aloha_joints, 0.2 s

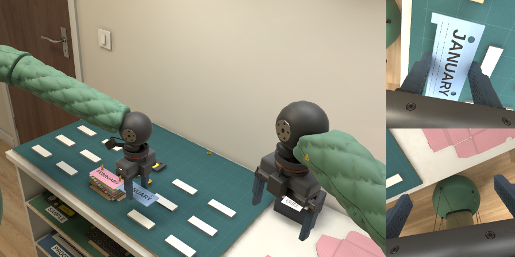R joints 107 39 -84 113 -71 100 -104, 651 -85 1090, 0 0 -100, 0 -100 0, 110. L joints -41 118 38 130 102 -72 -22, 578 334 901, 0 -1 -100, 98 20 0, 49. Torso joints 524. Camera 144 -369 1606, 58 64 -51, 77 -64 6
[-0.718, 2.059, 0.665, 2.267, 1.782, -1.248, -0.390, 0.45, 1.872, 0.683, -1.472, 1.978, -1.243, 1.737, -1.807, 1.00, 0.524]

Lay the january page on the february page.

[-0.665, 1.943, 0.618, 2.252, 1.743, -1.325, -0.481, 0.40, 1.871, 0.683, -1.472, 1.978, -1.245, 1.737, -1.808, 1.00, 0.525]
